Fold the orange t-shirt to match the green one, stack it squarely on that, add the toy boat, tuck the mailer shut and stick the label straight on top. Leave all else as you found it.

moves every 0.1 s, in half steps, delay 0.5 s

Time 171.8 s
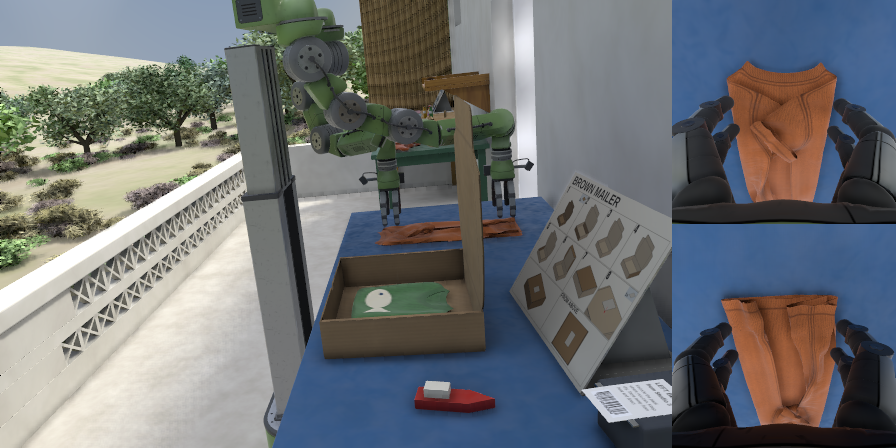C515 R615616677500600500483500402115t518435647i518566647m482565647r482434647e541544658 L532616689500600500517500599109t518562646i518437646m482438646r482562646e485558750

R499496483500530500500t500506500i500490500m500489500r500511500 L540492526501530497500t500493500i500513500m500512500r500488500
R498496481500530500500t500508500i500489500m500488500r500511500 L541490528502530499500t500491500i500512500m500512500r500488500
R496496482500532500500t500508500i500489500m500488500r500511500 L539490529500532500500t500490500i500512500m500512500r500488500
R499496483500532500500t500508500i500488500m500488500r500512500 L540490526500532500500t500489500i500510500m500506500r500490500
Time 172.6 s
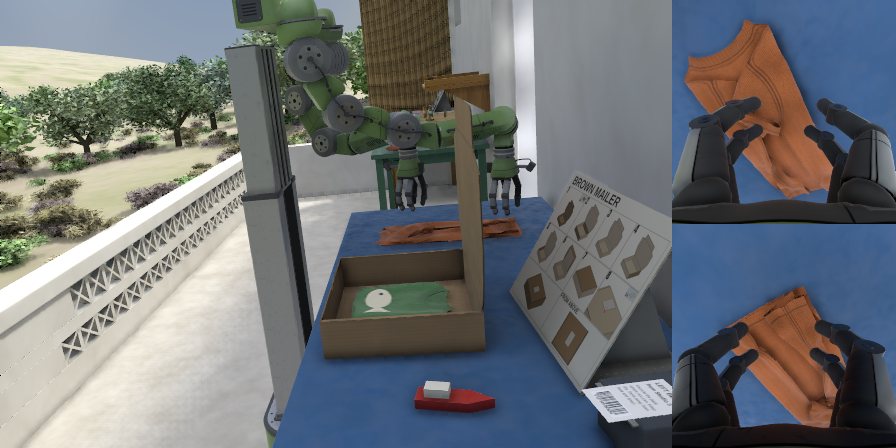C515 R615614669500600500440500420070t518454647i518541647m482538647r482461647e539546654 L550611700500600500560500580058t518542646i518468646m482468646r482532646e487560744

R500506489500534500500t500503499i500492498m500492498r500509498 L566506495499532498500t500496500i500500501m500501500r500500501
R500504491500534500500t500510497i500480494m500481494r500520494 L564508496499532498500t500492499i500508498m500509498r500492498
R500504491500532500500t500502499i500498499m500498499r500503499 L563506494499532498500t500500501i500491502m500492502r500508502
R500506491500532500500t500509498i500492497m500492497r500508497 L564506496501532497500t500501501i500494501r500506501
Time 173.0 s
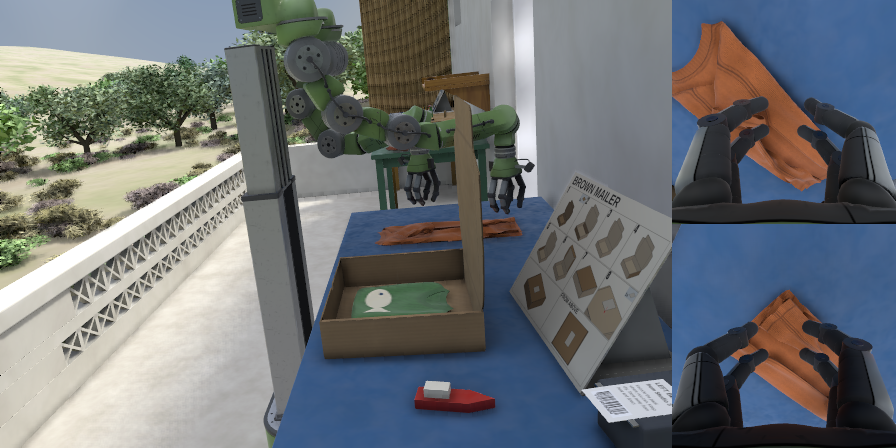C515 R615613666500600500423500436045t518466647i518527647m482527647r482472647e539547652 L560610704500600500577500564037t518528646i518475646m482475646r482525646e492561740

R499506492500532500500t500498502i500511503m500510503r500489503 L566506495501534497500
R499504492500532500500 L566506495499534498500
R498504490500532500500m500509503 L563504494499532498500
R498506490500534500500 L562506497499532498500
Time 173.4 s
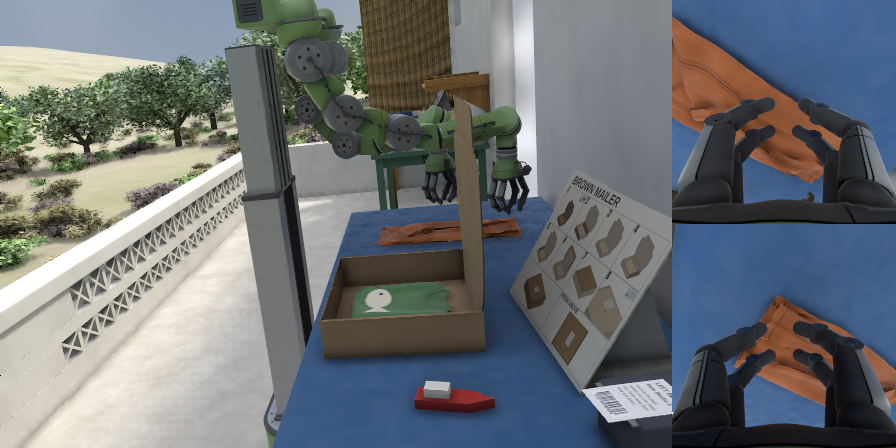C515 R615614664500600500410500457021t518477645i518514644m482514644r482486644e539548652 L574611703500600500590501544023t518522645i518483645m482483645r482517645e504562735

R499506492500532500500r500499500 L563508494499530498500
R501510497500522500500 L559514489501524497500
R502516505500514500500 L554520483501514497500
R501520508500510500500 L551526477499510498500
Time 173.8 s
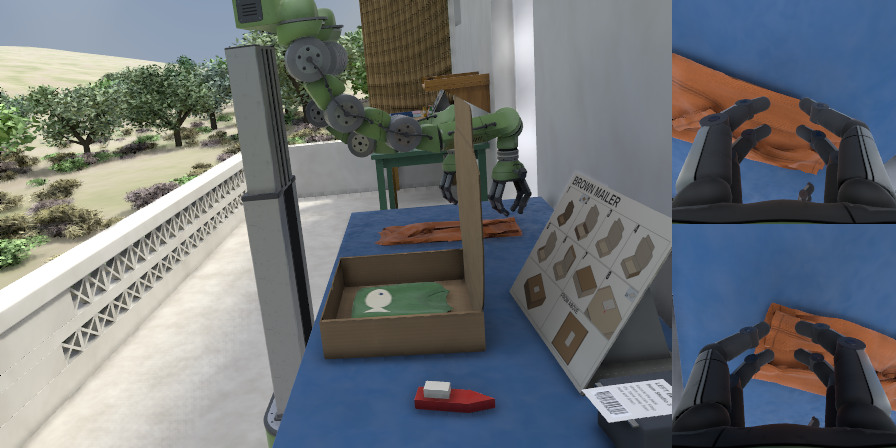C515 R615615662500600500402500479029t518477646i518522646m482521646r482478646e539548651 L588612702499600499598501520031t518524647i518477646m482477646r482523646e516561730

R501520508499510498500 L551526477499510498500
R501520508499510498500 L549526478499508498500
R501520508500508500500 L549526478499508498500
R501520508500508500500 L551526477499508498500
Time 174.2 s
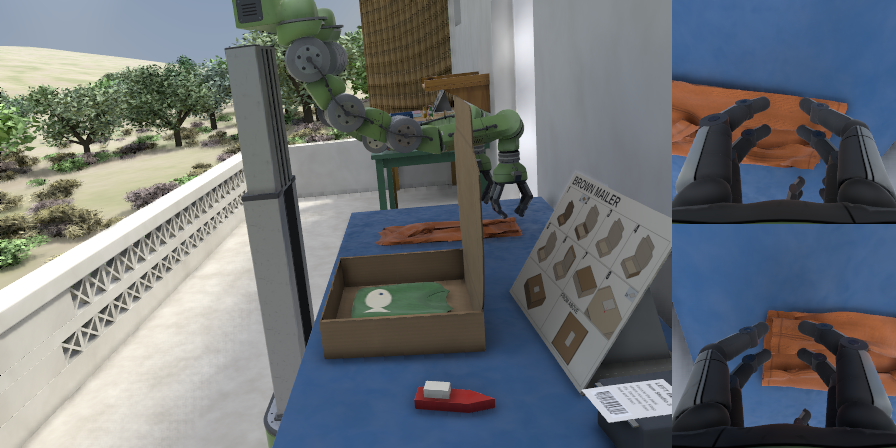C515 R616617661499600500400499499032t518476647i518524647m482524647r482476647e540549650 L602615700500600500600500501032t518524647i518476646m482476646r482524646e528559727

R501518508500508500500 L548524479501508497500
R500512504500506500500 L528514485501506497500
R496506502 L508506494
hold
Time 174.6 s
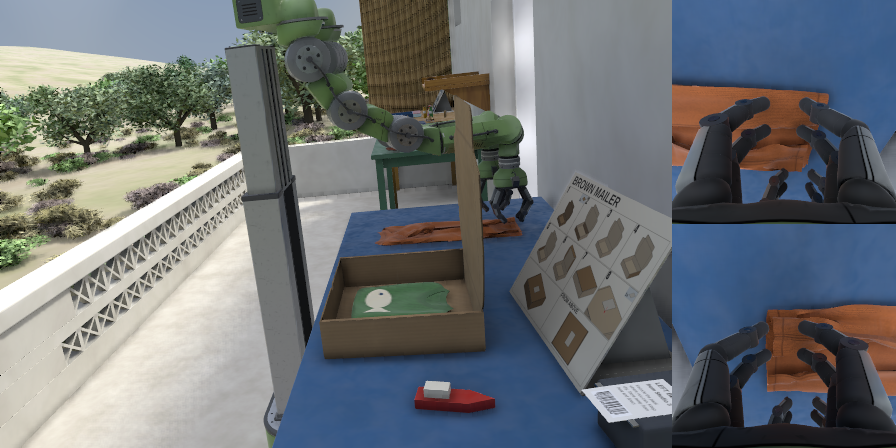C515 R616620663500600500400500506032t518476647i518524647m482524647r482476647e541549651 L612619696499600500600501495032t518524647i518476646m482476646r482524646e540555723

hold
hold
hold
R500500500
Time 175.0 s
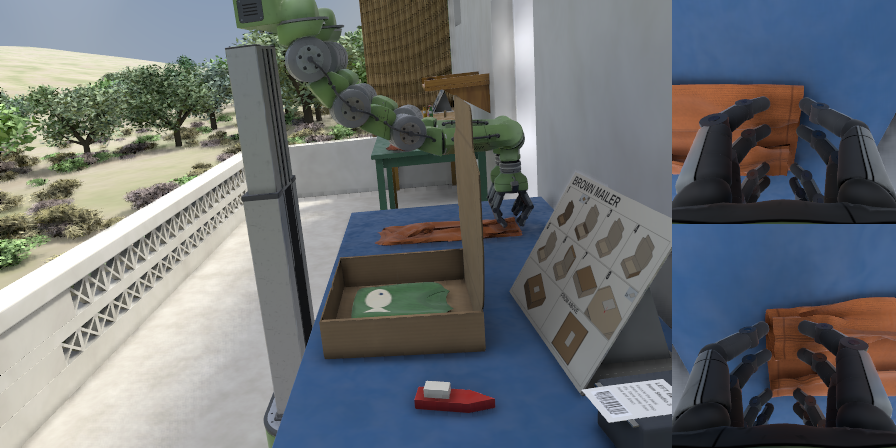C515 R617624664499600500401499511032t518476647i518524647m482524647r482476647e542548652 L621624691499600500599501489032t518524647i518476646m482476646r482524646e550548718

R500500500
hold
hold
R497504499 L497504499
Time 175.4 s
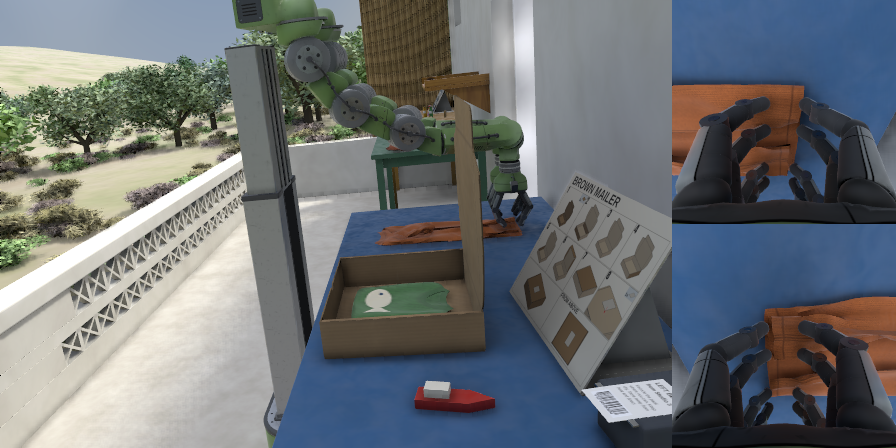C515 R617624664499600500401500511032t518476647i518524647m482524647r482476647e542548652 L621624692500600500599500489032t518524647i518476646m482476646r482524646e550548718

R497506499 L497508499
R498510501 L498512501499500503500
R498514501501500502500 L496514502
R496516502 L496514502501500502500
R496514502501500502500 L496516500501500502500
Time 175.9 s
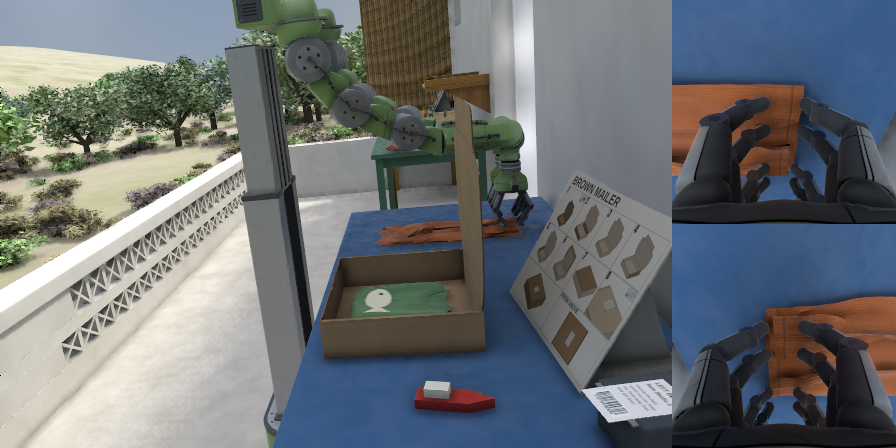C515 R617624664499600500401499511032t518476647i518524647m482524647r482476647e542548652 L621624692500600500599500489032t518524647i518476646m482476646r482524646e550548718

R495516502 L497514499
R496516502499500503500 L498514501501500502500
R498512501 L496512502
R498508501501500502500 L498508501
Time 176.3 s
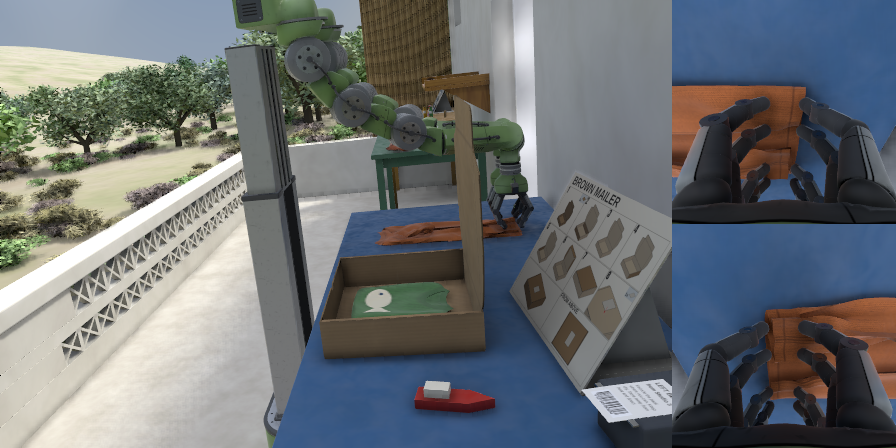C515 R617626664499600500401499511032t518476647i518524647m482524647r482476647e543547652 L621626692499600500599501489032t518524647i518476646m482476646r482524646e551547718

L496508500
hold
Lm500499501
R498504501
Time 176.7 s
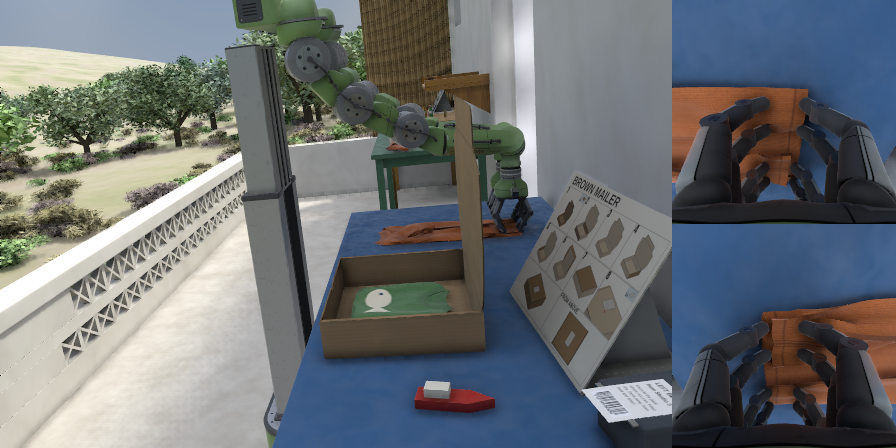C515 R617629664497600500401497511032t518476647i518524647m482524647r482476647e545546652 L621629692497600500599503489032t518524647i518476646m482476646r482524646e553546717

hold
Rt500503500i500497500m500497500r500502500 Lt500498500i500502500m500502500r500498500
R494504501t500505500i500495500m500495500r500505500 L494506501t500495500i500505500m500505500r500495500
R491504500t500505500i500495500m500495500 L492506501m500505500
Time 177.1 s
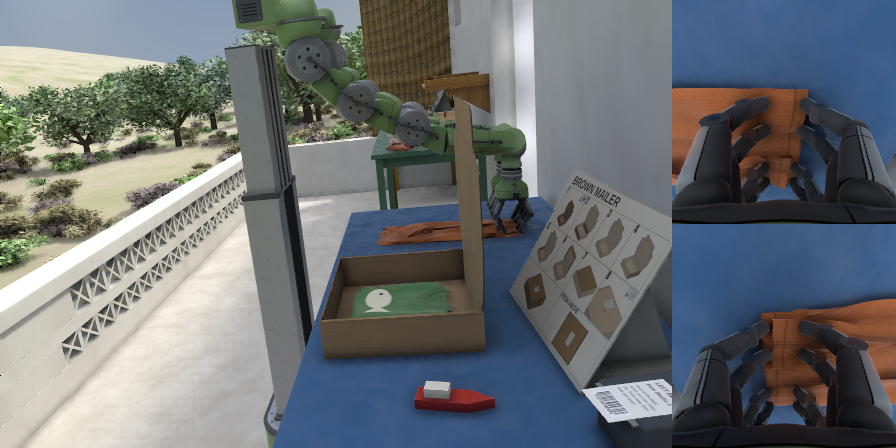C515 R617630664496600500401496511032t518476647i518524647m482524647r482476646e546545652 L621630691497600500599503489031t518524646i518476646m482476646r482524646e553545717

R491504500t500505500i500495500m500495500r500505500 L490506502t500496500i500505500m500505500r500496500
R491504500t500505500i500495500m500495500r500505500 L489506500t500496500i500505500m500505500r500495500
R492504501t500505500i500495500m500495500r500505500 L489504500t500496500i500505500m500505500
R492504501t500505500i500495500m500495500r500505500 L490506502t500496500i500505500m500505500r500495500
R489504500t500505500i500495500m500495500r500505500 L490506502t500496500i500505500m500505500r500495500
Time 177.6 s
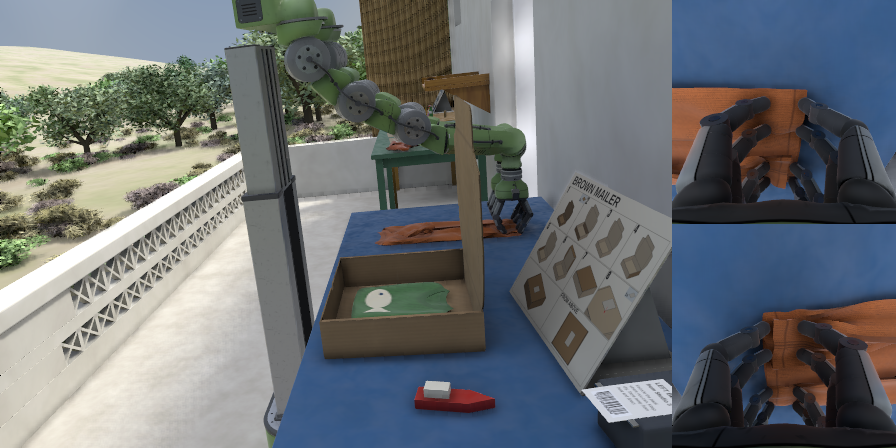C515 R616630665496600500401496511028t518478647i518522647m482522647r482478646e546545652 L621630691497600500599503489028t518522646i518478646m482478647r482522646e553546717

R489504500t500505500i500495500m500495500r500505500 L490504502t500496500i500505500m500505500r500495500
R491504500t500506500i500495500m500495500r500505500 L488506503t500496500i500505500m500505500r500495500
R491504500t500506500i500495500m500495500r500505500 L490506502t500496500i500505500m500505500r500494500
Rt500506500i500494500m500494500r500506500 L492506501t500496500i500505500m500505500r500494500
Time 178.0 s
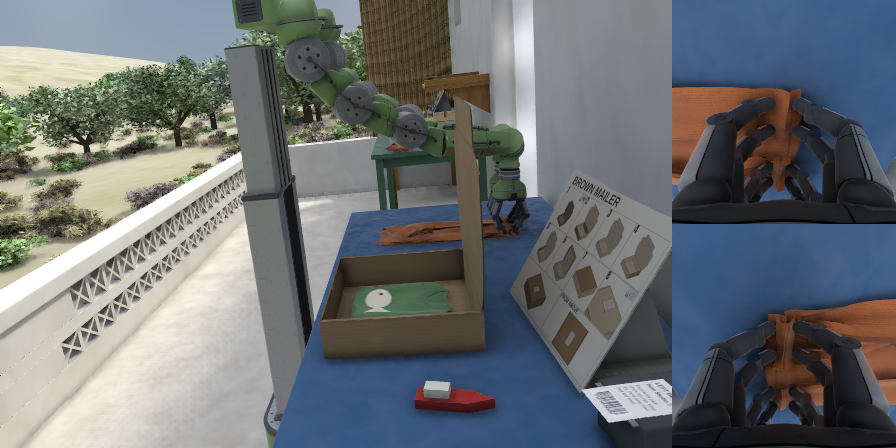C515 R615630665496600500401496511017t518485647i518517647m482517647r482483647e544547652 L619630691497600500599503489017t518516646i518483646m482483647r482517647e551547718

Rt500507499i500493499m500494499r500506499 Lt500495500i500506500m500506500r500494500
Rt500503498i500492499m500493499r500507499 Lt500495500i500506499m500506499r500493499
Ri500497499m500492499r500508499 Lt500494500i500507499m500507499r500497499
R496508500r500503499 Lt500497499i500505498m500505498r500494498
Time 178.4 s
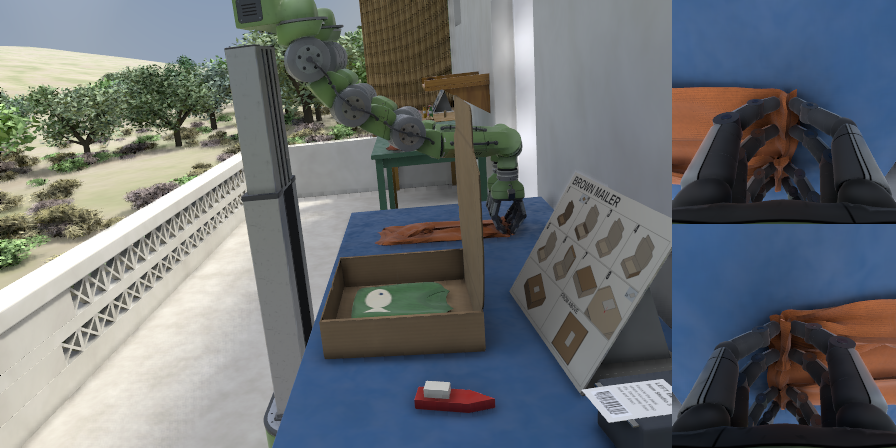C515 R614629665496600500401496511007t518490647i518512647m482512647r482487647e542549652 L618630692498600500599502489008t518512646i518488647m482488647r482513647e549549718

R496508500t500514494i500482491m500483491r500517491 Lt500487493i500521490m500520490r500479490
Rt500524488i500468482m500470481r500531481 Lt500477487i500534479m500533480r500465480
Rt500531481i500459472m500461470r500541471 Lt500470482i500542470m500541471r500457471
Rm500461471 Lt500471482
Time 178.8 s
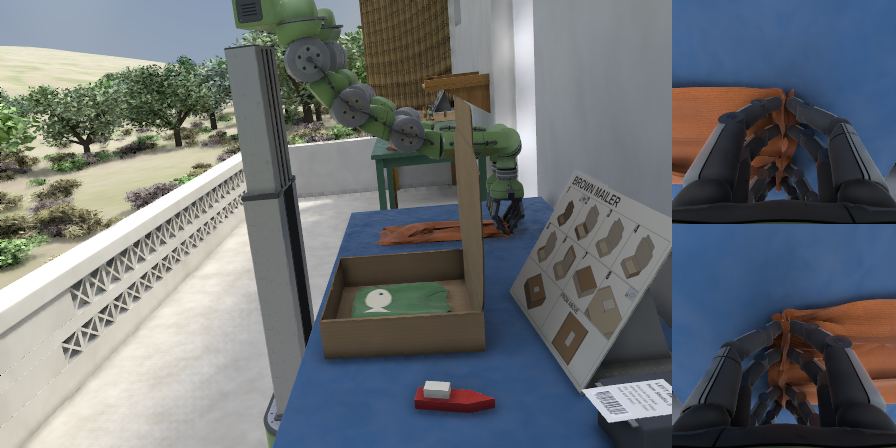C515 R613629665497600500401497511004t518491648i518511648m482509648r482489648e542549652 L617629692498600500599503489002t518509647i518491648m482490648r482511648e549549718

hold
Rm500462472
R491502500500500500500 L492502501
R487496501499500498500 L488496503
R483486501498500496500 L484486503498500496500
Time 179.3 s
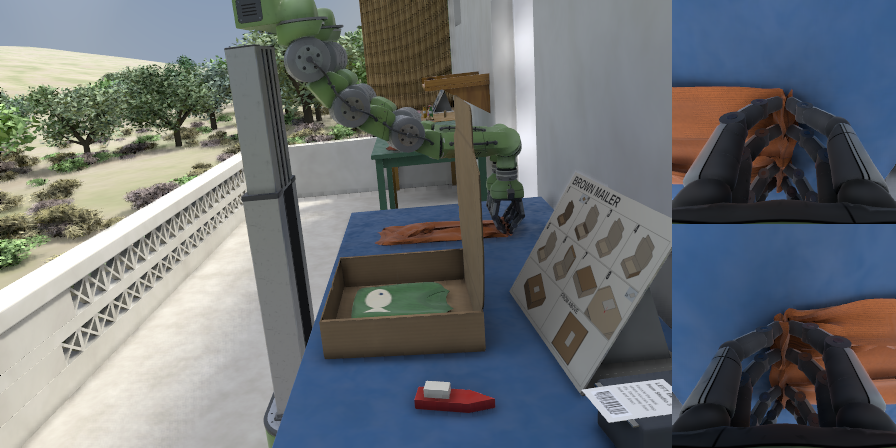C515 R613629665497600500401497511001t518493647i518510647m482507647r482490647e542549652 L617629692497600500599503489000t518508647i518492648m482492647r482510647e549549718

R478478501500500496500 L477478503499500494500
R477472502499500494500 L475472502499500494500
R477472502499500494500 L477470502499500494500
R478474501499500494500 L479472503500500496500
R481474502 L479476503500500496500
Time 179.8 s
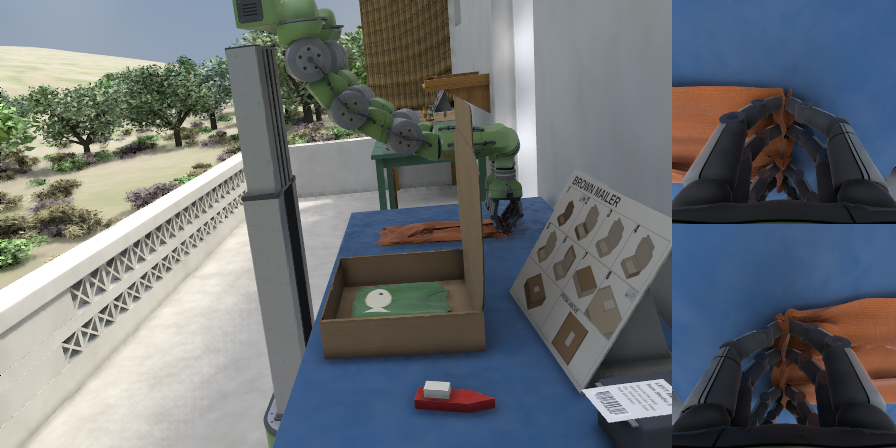C515 R612629665497600500401497511001t518493647i518510647m482507647r482491647e540551652 L616629692497600500599503489000t518508647i518492648m482492647r482510647e548550719

R484478503498500496500 L481478502500500496500
R486484502498500496500 L485484500498500496500
R489492500 L491492500
L496498502
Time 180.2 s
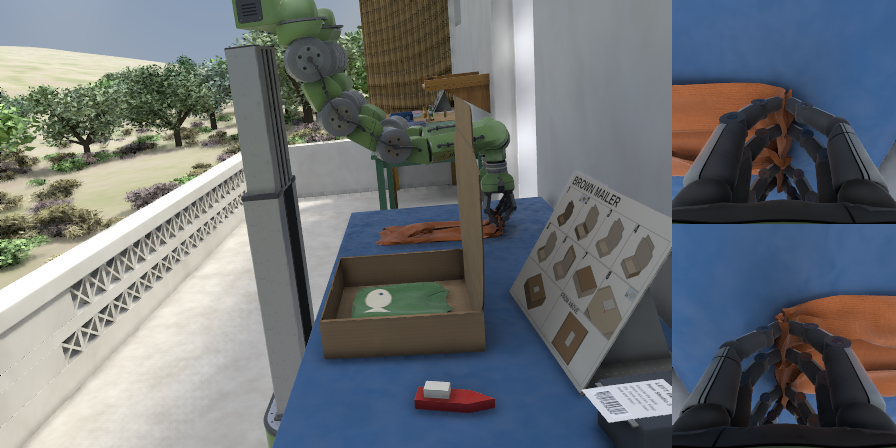C515 R608622665502600500401502511001t518493647i518510647m482507647r482491647e532556651 L612622692503600500599497489000t518508647i518492648m482492647r482510647e540555721

hold
hold
R481486502501500497500 L481488502501500497500e480512504
R463470505500500496500 L462472504500500496500e461522511
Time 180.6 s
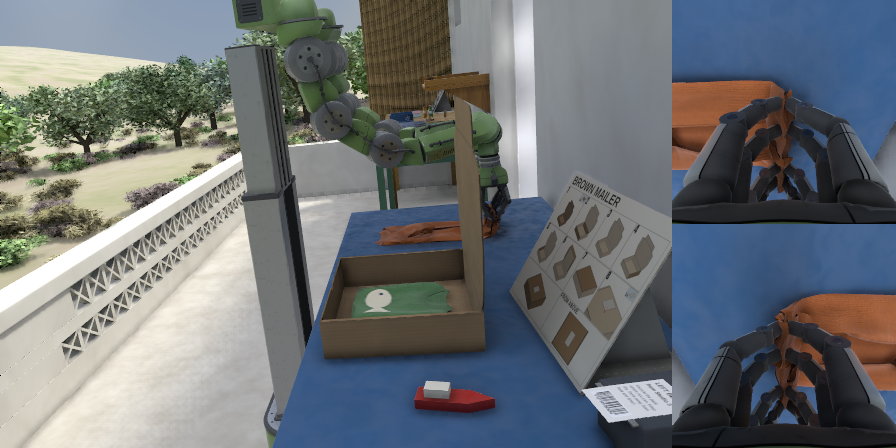C515 R605618666505600499401505511001t518493647i518510647m482507647r482491647e526558651 L608618693505600499599494489000t518508647i518492648m482492647r482510648e534558723

R452466506499500494500 L451464504499500494500
R451466504499500494500 L452464506499500494500
R456468504498500495500 L456468504500500496500
R459468505498500496500 L458468503500500496500
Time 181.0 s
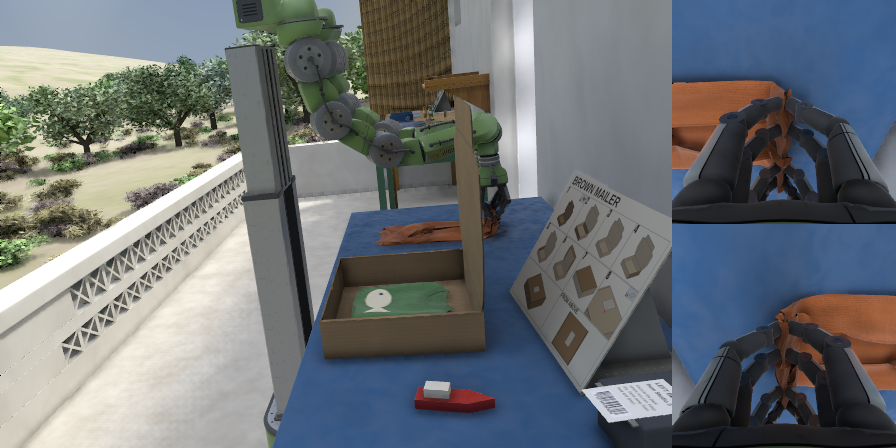C515 R605618666505600499401505511001t518493647i518510647m482507647r482491647e526558651 L608618693505600499599495489000t518508647i518492648m482492647r482510648e534558723

R458468503500500496500 L458468503500500496500
R456466504500500496500 L456468504500500496500
R454468505498500495500 L454470505499500494500
R454472505498500495500 L454472505499500494500
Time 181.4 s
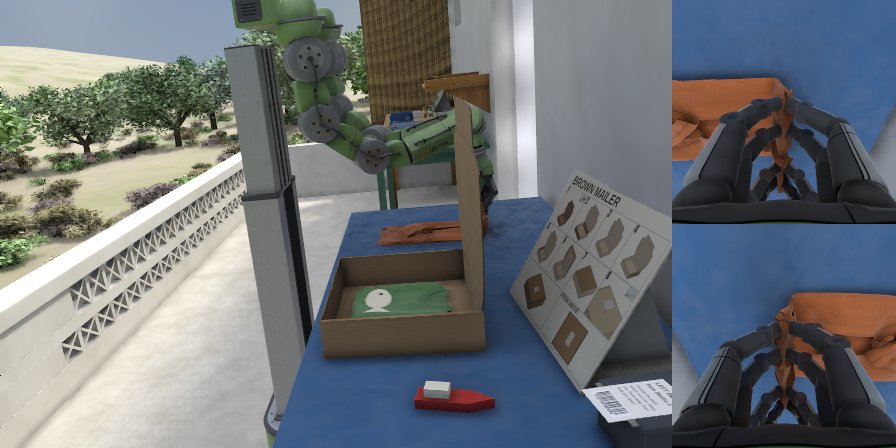C515 R595610667510599499401510511001t518493647i518510647m482507647r482491647e517561650 L599610694510599499599490489000t518508647i518492648m482492647r482510648e525562726

R456474504500500496500 L456474504500500496500
R456474504500500496500 L456474504498500496500
R456474504499500494500 L456474504499500494500
R456476504499500494500 L456474504499500494500
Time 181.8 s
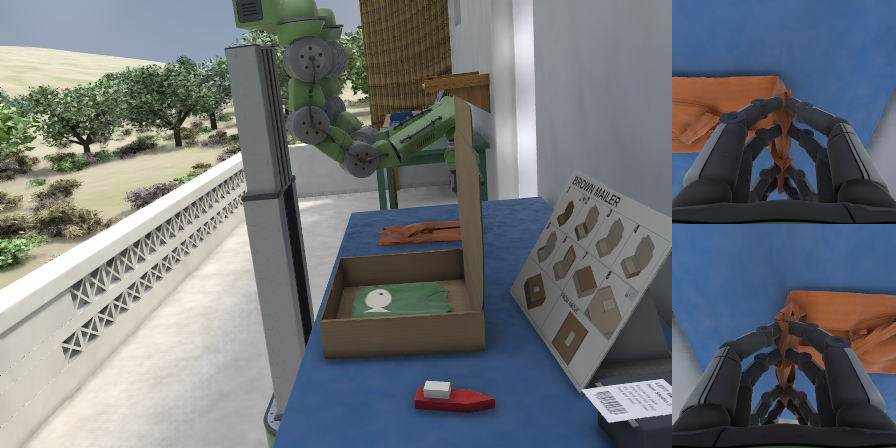C515 R587603668514599499402514511001t518493647i518510647m482507647r482491647e508562649 L590603695514599498598486489000t518508647i518492648m482493647r482510648e516563728

R454484505498500495500 L453484503499500494500
R452492506498500495500 L452494506499500494500
R452496506499500494500 L452498506499500494500
R451500504499500494500 L451500504499500494500
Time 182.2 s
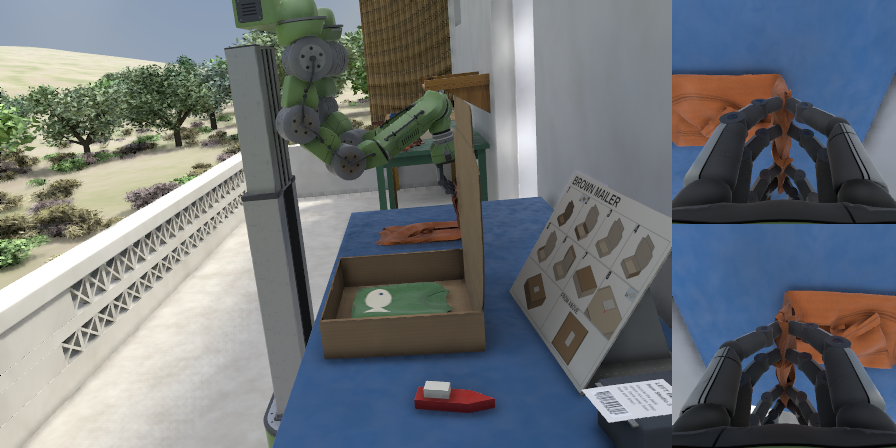C515 R578596669519598498402519511001t518493647i518510647m482507647r482491647e499563648 L581597696519598498598481489000t518508647i518492648m482493647r482510648e508563732

R451512504500500496500 L453512503500500496500
R454526505500500496500 L454526505500500496500
R456534504500500496500 L456534504500500496500
R456534504499500494500 L456534504499500494500
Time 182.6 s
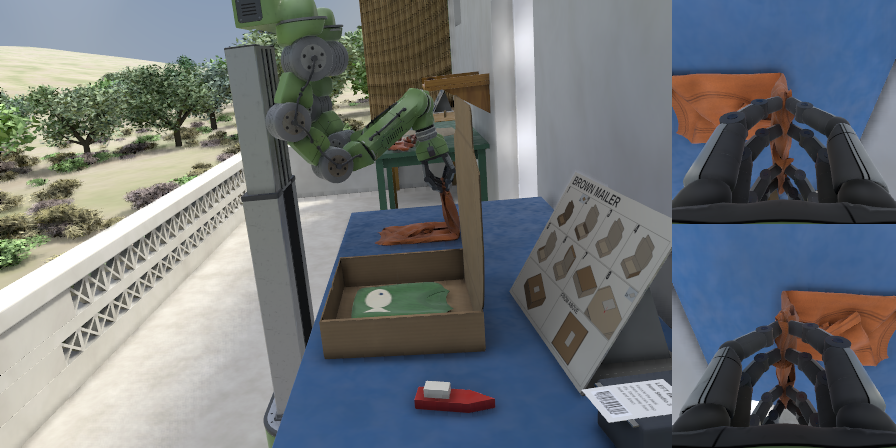C515 R568593670524597497403524511001t518493647i518510647m482507647r482491647e490564645 L571593697524597497596476489000t518508647i518492648m482493647r482510648e498564736

R456532504499500494500 L454532505
R454532505500500496500 L454532505499500494500
R454532505500500496500 L456532504499500494500
R456532504499500494500 L456532504498500495500
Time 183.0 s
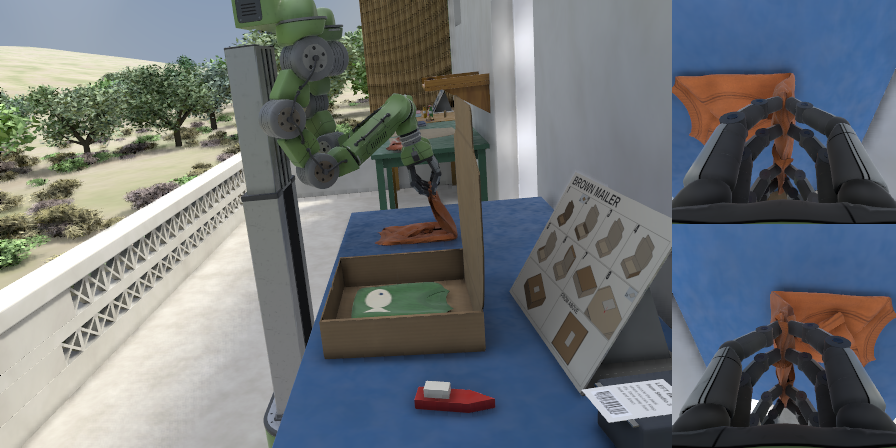C515 R558596671528596497405528511001t518493647i518510647m482507647r482490647e479566641 L562596698528596497595472489000t518508647i518492648m482493647r482510648e489565743

R462530504 L462530504498500496500
R469526503500500496500 L469526503500500496500
R472524501 L473524503500500496500
R473524503500500496500 L473524503498500496500
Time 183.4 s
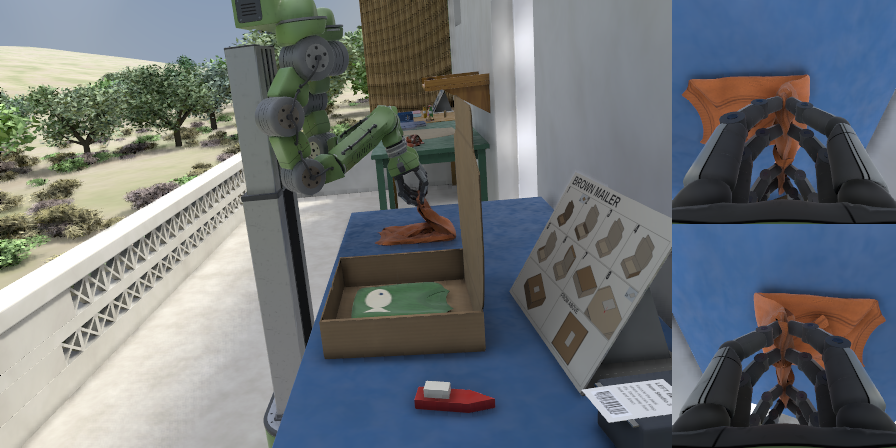C515 R549602672532595497406532511001t518493647i518510647m482507647r482490647e470567634 L552602699532595497594467490000t518508647i518492648m482493647r482510648e481566751

R473524503 L475524502498500496500
R473526503498500496500 L473526503
R475524502500500496500 L473524503498500496500
R475524502500500496500 L473524503500500496500
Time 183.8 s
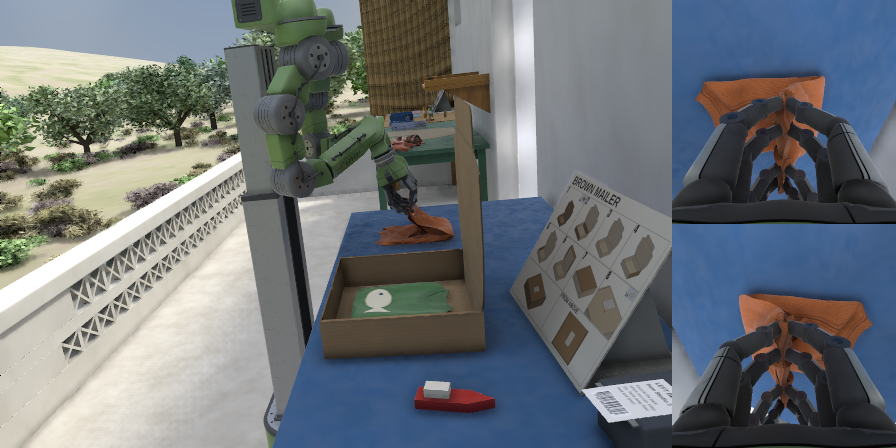C515 R541608673535593496407536510001t518493647i518509647m482507647r482490647e464567627 L545608700536593496593464490000t518508647i518492648m482493647r482510648e476565760

R472524501 L473524503500500496500
R472524501499498498500 L472526501
R472526501500498496500 L472526501498500496500
R475524502500500496500 L475522502
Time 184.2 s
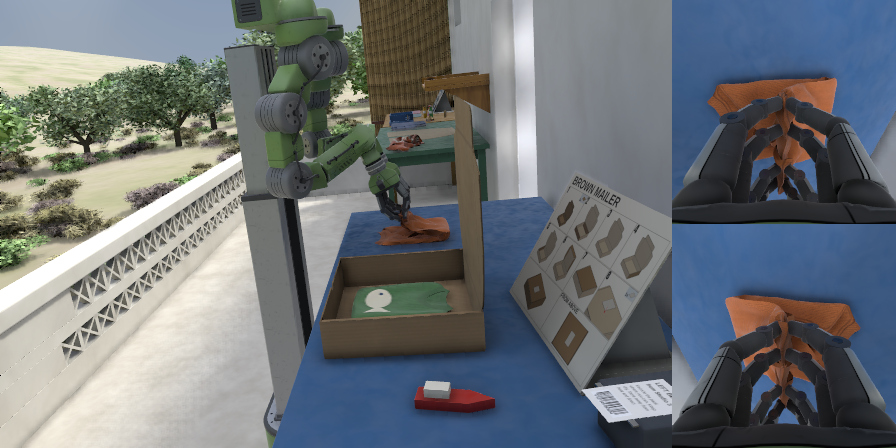C515 R536613674538592495408538510001t518493647i518509647m482507647r482490647e462566620 L539613700538592496592462490000t518508647i518492648m482493647r482510648e475564767

R484516503 L484516503499500498500
hold
hold
hold
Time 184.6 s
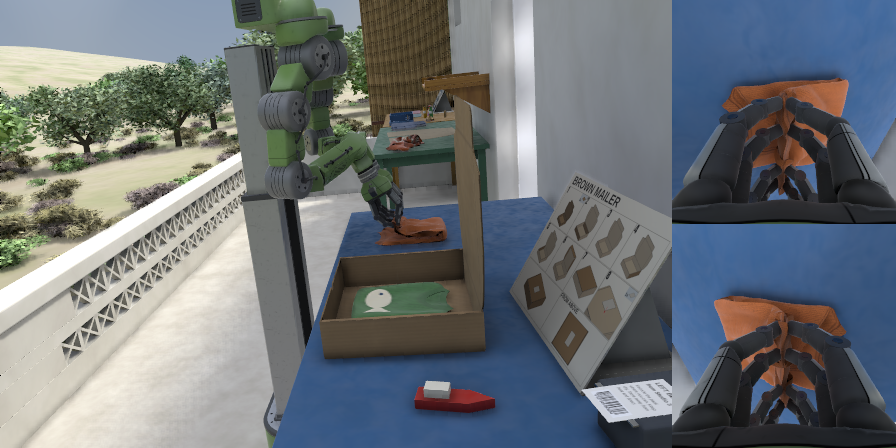C515 R531617674540592495409540510001t518493647i518509647m482507647r482490647e462565614 L534617701540591496591459490000t518508647i518492647m482493647r482510648e477562774

hold
hold
L501502497
hold
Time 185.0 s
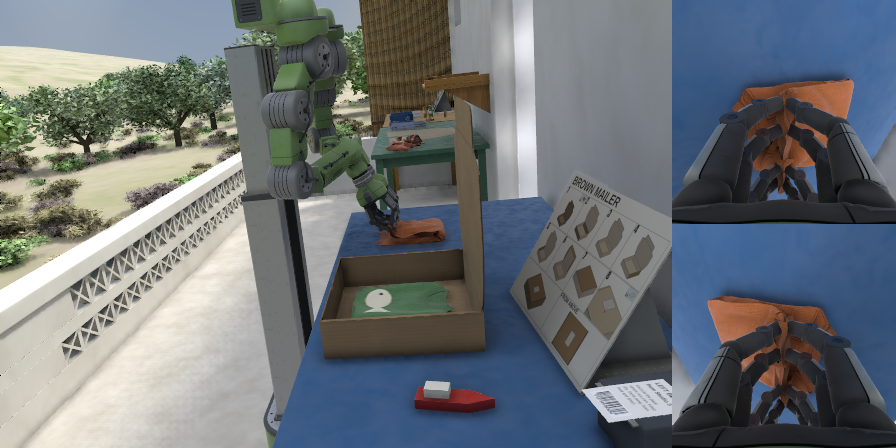C515 R528620674542591495410542510001t518493647i518509647m482507647r482490647e464565610 L531620702542591495590458491000t518508647i518492647m482493647r482510648e480561777

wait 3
R496504500 L498502501
R492506501499500498500 L498504501501500497500
R489508500 L496508502
R487510499501500497500 L496510502501500497500
R485510500501500497500 L496510500498500496500
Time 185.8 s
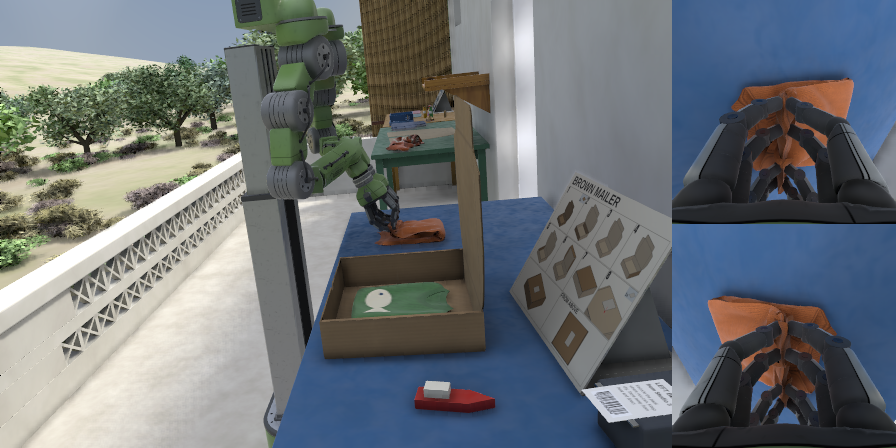C515 R528620674542591495410542510001t518493647i518509647m482507647r482490647e464565611 L531620701542591495590458491000t518508647i518492647m482493647r482510648e480561777

R484510503498500496500 L496508500
R485510500 L495510502499500498500
R485510500501500497500 L495510502501500497500
R485512500501500497500 L495510502500500496500
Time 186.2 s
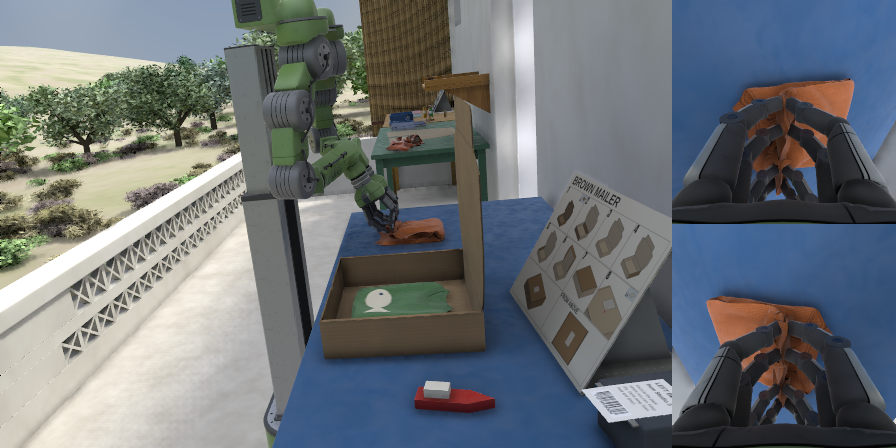C515 R526621674543590495410543510001t518493647i518509647m482507647r482490647e465565609 L531621701543590495590457490000t518508647i518492647m482493647r482510648e481561777

R485510500 L496510500
R487508501499500498500 L496508502
R489508500 L498506501499500498500
L498504501
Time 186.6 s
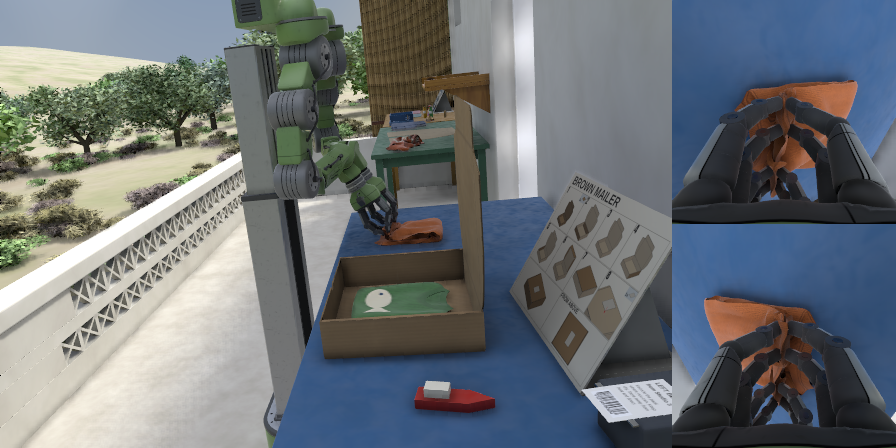C515 R523622675545589495411545510001t518493647i518509647m482507647r482490647e468564606 L530622702545589495589455491000t518508647i518492647m482493647r482510648e482561779

hold
hold
R496502500t500529482i500461473m500463473r500539473 L497502499i500541471m500539472r500458471
R494500501t500519488i500472482m500474482r500529482 L496500500t500481488i500529481m500527482r500469481
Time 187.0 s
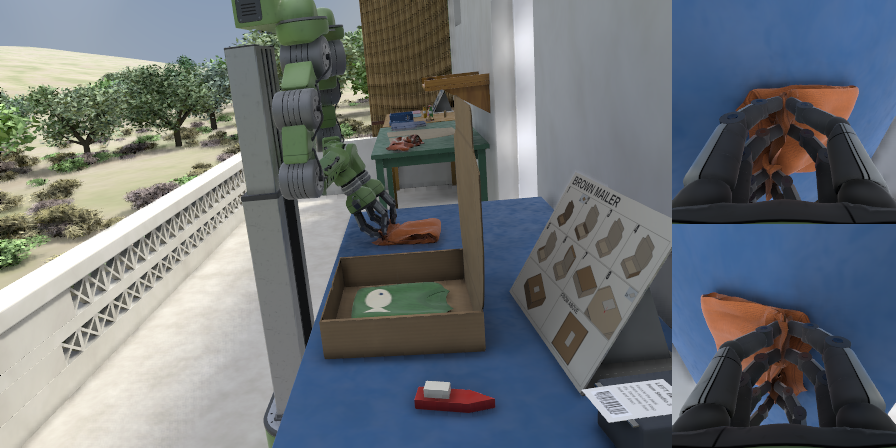C515 R520624675546588495412547510001t518493647i518509647m482507647r482490647e471564604 L529623702546588495588453491000t518508647i518492647m482493647r482510648e484561780

Rt500499497i500495495m500498495r500505495 Lt500501497i500504495m500503495r500494494
Rt500484499i500513499m500516499r500487499 L498502501t500515500i500485499m500484500r500512499
Rt500482500i500517501m500519501r500483500 Lt500517500i500481500m500482500r500516499
Rt500483501i500519502m500520502r500481502 Lt500516501i500481501m500481501r500518500
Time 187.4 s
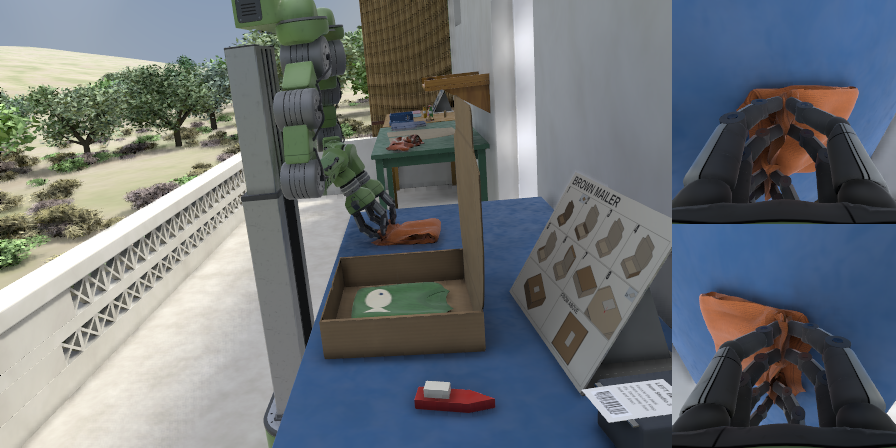C515 R520624675546588495412547510001t518493647i518509647m482506647r482490647e472564604 L529624702547588494588453491000t518508647i518492647m482493647r482510648e485561780

Rt500494500i500509501m500509501r500491501 Lt500506500i500491500m500491500r500508500
Ri500502500m500502500r500498500 Lt500501500i500498500m500498500
Rt500502500m500498500 Lt500499500
Lt500499500r500499500
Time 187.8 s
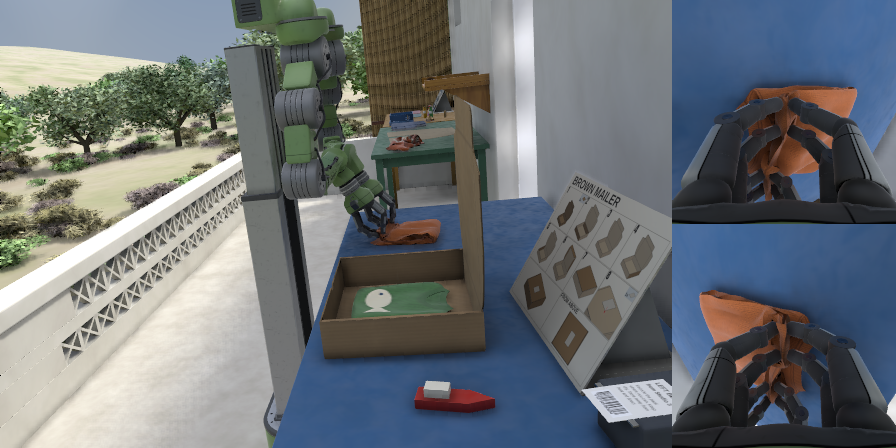C515 R519624675546588495412547510013t518484646i518513645m482513645r482486645e473564604 L528623702547588494588453491013t518516646i518487645m482486646r482514646e485561781

Rr500501500
hold
hold
hold
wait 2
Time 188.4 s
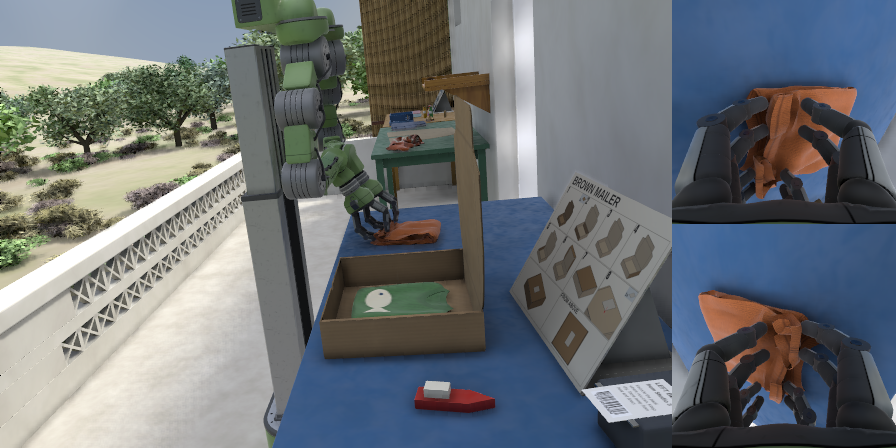C515 R519624675546588495412547510034t518475646i518525646m482525647r482475646e473564604 L528624702547588494588453491035t518525646i518474646m482474646r482526646e485561781

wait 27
R494498501 L494498501
R489492500 L489492500501500502500
R492482501500500504500 L494480501501500506500
R498470501500500511500 L498472501502500510500
R502464499502500514500 L500466500502500514500
R504466500502500514500 L502466499502500514500
R516468497501500517500 L513468499501500517500
R532470494502500519500 L522470499502500519500
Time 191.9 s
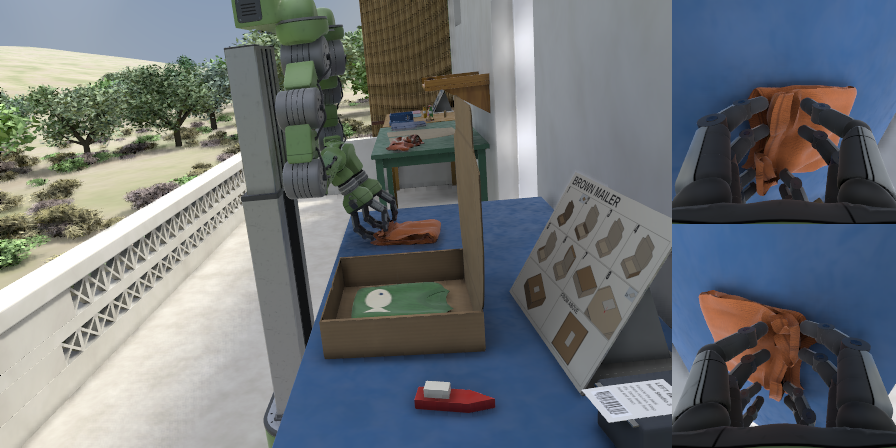C515 R518623675546588495412547510034t518475646i518525646m482525647r482475646e474564603 L527622702546588494588453491035t518525646i518474646m482474646r482526646e487561781

R541470493502500519500 L527470497502500519500
R541470493502500519500 L527470497502500519500e487518436
R541470493500500520500 L527472497503500521500
R541470493500500520500 L528472499503500521500
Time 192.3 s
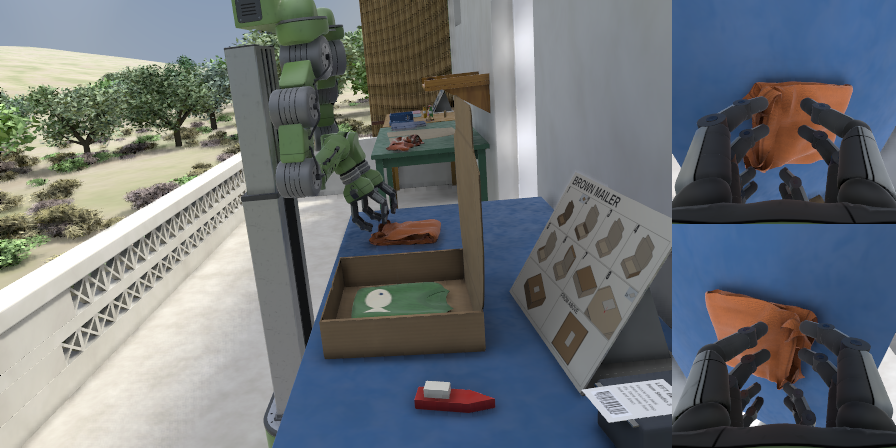C515 R517617675539592496409539510034t518475646i518525646m482525647r482475646e469563605 L526616702539592495591460490035t518525646i518474646m482475646r482526646e482560779

R543470494502500519500 L528472499504500520500
R539472494501500517500 L525472498504500518500
R523484497500500511500 L516482497
R508496499 L506496499
